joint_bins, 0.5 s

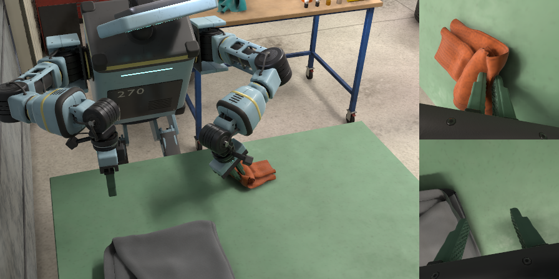R joints 133 33 -90 83 95 -95 -36, 598 -194 164, 9 -1 -100, -99 6 -9, 61. L joints 133 22 -116 88 100 -98 84, 517 203 34, -18 44 -88, 35 -81 -48, 10. Torso joints 350. Base. Camera 1702 -267 1091, -77 24 -59, 30 95 0

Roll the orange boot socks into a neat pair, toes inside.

128 128 128 128 128 128 128 141 121 110 136 107 137 123 140 16 128 128 128 128
